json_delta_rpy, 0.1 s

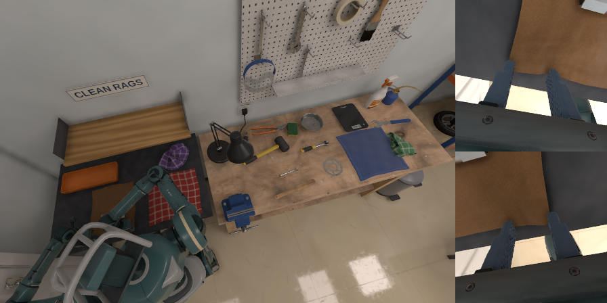R 303 95 32, 0 1 -100, -33 -94 -1, 40. L 370 279 30, -1 1 -100, -34 -94 -1, 40. Base. Camera -163 -303 1218, 41 -23 -88, -55 -83 -4

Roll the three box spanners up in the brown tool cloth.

{"right": {"position": {"x": 0.7, "y": 0.8, "z": -4.5}}, "left": {"position": {"x": 0.2, "y": -0.1, "z": -4.7}}}
